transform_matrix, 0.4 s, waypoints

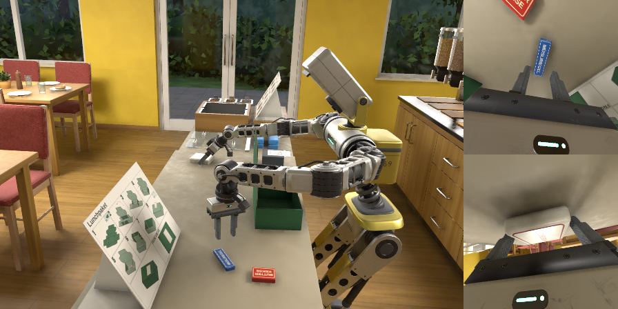R 616 -566 17, 61 -19 -77, 29 96 0, 110. L 501 322 105, 0 0 -100, 92 40 0, 40. Base. Camera 511 1403 762, -2 -94 -34, -100 1 3
right matrix: -0.732 0.294 0.614 0.616 0.227 0.956 -0.188 -0.566 -0.642 0.002 -0.767 0.017; gripper: 0.110
left matrix: -0.402 0.916 0.001 0.501 0.916 0.402 0.001 0.322 0.000 0.001 -1.000 0.105; gripper: 0.040
base: 0.000 0.000 0.000

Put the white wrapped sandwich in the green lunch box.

right matrix: -0.732 0.294 0.614 0.616 0.227 0.956 -0.188 -0.566 -0.642 0.002 -0.767 0.018; gripper: 0.089
